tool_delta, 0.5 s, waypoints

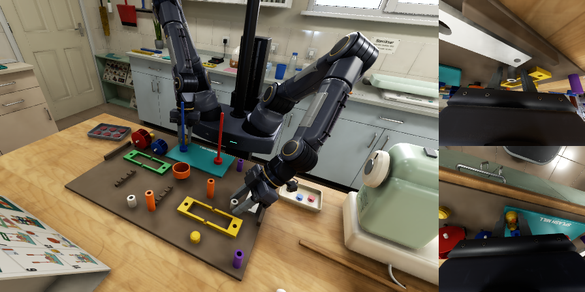R -110 455 706, -2 98 -20, 100 0 -9, 26. L 83 463 392, -61 79 -6, 9 0 -100, 39. Base. Camera 491, 4 56 83, 100 -7 0

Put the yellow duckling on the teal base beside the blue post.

R500500500500500500514 L499500500500500500461 B500500500
